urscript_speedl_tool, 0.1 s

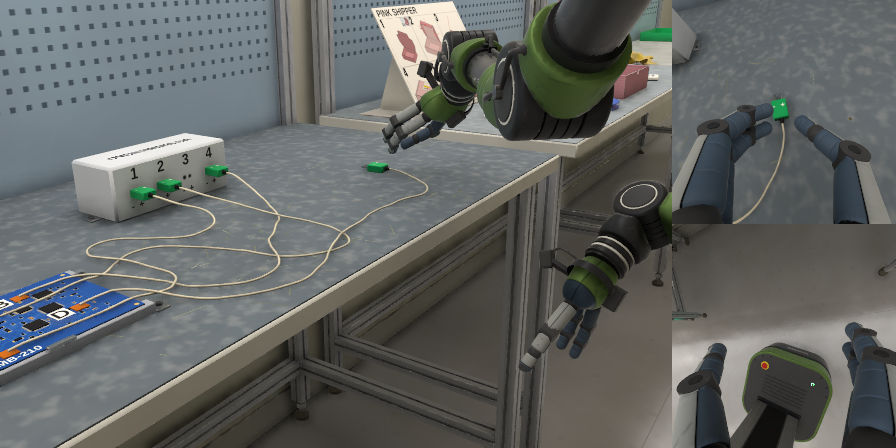R 291 508 855, -39 92 2, 64 26 72, 126, tips 0 -75 146, 12 74 147, -12 74 147. L 107 273 1194, -63 66 42, 69 22 68, 23, tips 0 20 145, 12 -20 147, -12 -20 147. Camera 1190, -1 33 94, 100 3 0

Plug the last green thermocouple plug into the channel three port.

speedl(in_tool([0.000, 0.000, 0.000, 0.00, 0.00, 0.00]), a=5) # right
rq_move(0) # right
set_thumb([0.000, 0.000, 0.000]) # right
set_index([0.000, 0.000, 0.000]) # right
set_middle([0.000, 0.000, 0.000]) # right
speedl(in_tool([-0.007, -0.016, 0.072, 0.03, -0.04, -0.04]), a=5) # left
rq_move(186) # left
set_thumb([0.000, 0.000, 0.000]) # left
set_index([0.000, 0.000, 0.000]) # left
set_middle([0.000, 0.000, 0.000]) # left
